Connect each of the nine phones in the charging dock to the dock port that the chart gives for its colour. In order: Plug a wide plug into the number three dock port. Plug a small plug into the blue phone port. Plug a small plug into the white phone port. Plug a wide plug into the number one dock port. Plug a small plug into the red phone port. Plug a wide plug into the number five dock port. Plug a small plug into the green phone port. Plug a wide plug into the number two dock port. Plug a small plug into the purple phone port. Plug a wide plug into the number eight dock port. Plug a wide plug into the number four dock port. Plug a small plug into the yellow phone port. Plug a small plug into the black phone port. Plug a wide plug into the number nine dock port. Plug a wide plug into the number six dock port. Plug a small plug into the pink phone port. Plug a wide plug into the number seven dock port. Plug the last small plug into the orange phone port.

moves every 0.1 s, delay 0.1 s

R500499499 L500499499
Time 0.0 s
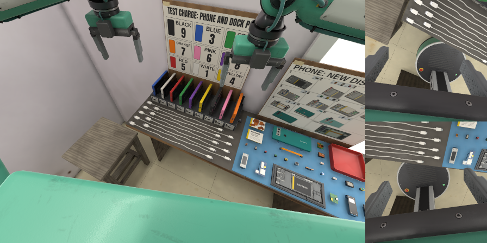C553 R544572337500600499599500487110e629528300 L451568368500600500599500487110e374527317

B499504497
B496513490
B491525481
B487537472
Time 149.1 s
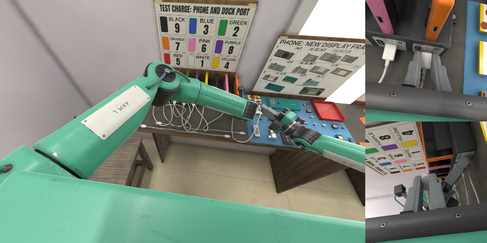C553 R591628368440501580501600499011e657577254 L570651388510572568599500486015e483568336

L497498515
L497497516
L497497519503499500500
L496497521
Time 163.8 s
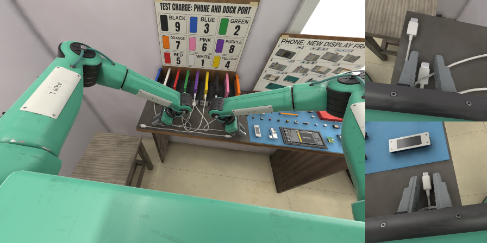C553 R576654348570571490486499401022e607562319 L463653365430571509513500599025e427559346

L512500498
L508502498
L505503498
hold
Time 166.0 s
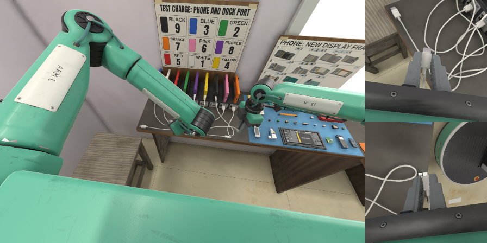C553 R564641341482597484516487402011e641562291 L491632350454571554576500565015e443541346

R489489508515502527500 L539491542500532499500
R492491515518503523500 L536492550500532499500
R494493520520503520500 L534494552500530499500
R495493522523503517500 L531498549500528500500
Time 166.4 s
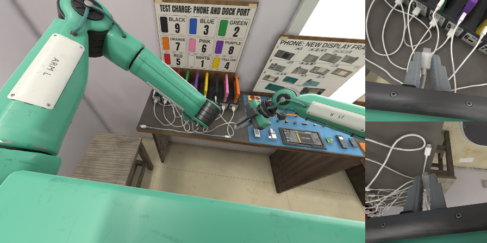C553 R560636345444583504514514402011e651569275 L509628367484571569597500522015e445534344

R496494522526504514500 L525507541500523500500
R495493521528505512500 L516518530500516499500
R495493521529506508500e502515487 L508528519500508499500
R495494521531507505500e499515493 L502536512
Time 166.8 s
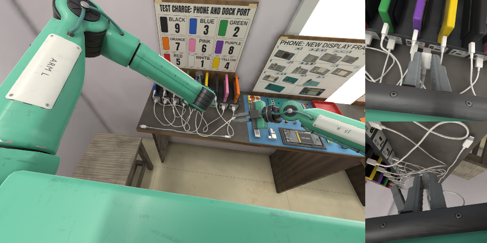C553 R558633355428560535501551414011e654576265 L521631384508571570599501488015e442536345

R495494520531507502500 L502534507500500499500
R495494517528506499500e496504508 L504525503
R495494514526506498500e495494517 L505518502
R495493515528506496500e493501517 L507514501
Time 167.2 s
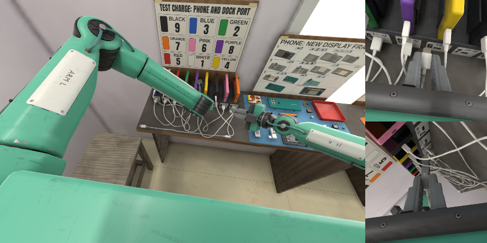C553 R556631364431535563492583445011e653579264 L523645388510571569599500486015e446546346

R495494518532506493500e489515515 L511512500
R496495515530505493500e488520513 L511508500
R497495510523503495500 L508504499
R497496506514502496500 L503501498
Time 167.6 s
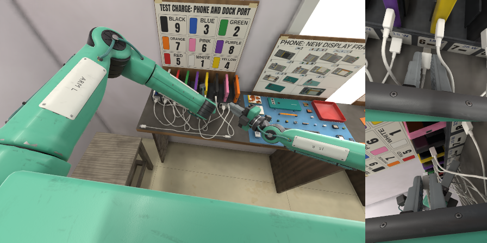C553 R555629371439508579497599487011e649583270 L528650389510571570599500486015e451551346

L500499499
hold
hold
L499499500
